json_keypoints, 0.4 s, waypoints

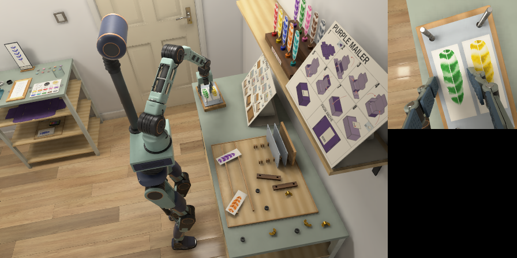R 355 512 65, -2 21 -98, 100 9 0, 58. Base. Camera 222 -1045 1399, 0 68 -73, 98 -14 -12
{"arm": {"points": [356.5, 486.5, 182.5, 315.8, 508.1, 65.1, 393.4, 514.9, 65.3]}, "base": [0.0, 0.0, 0.000]}

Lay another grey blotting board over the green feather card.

{"arm": {"points": [358.4, 482.9, 212.5, 318.0, 504.7, 95.0, 395.3, 511.4, 95.3]}, "base": [-0.4, 0.2, 0.000]}
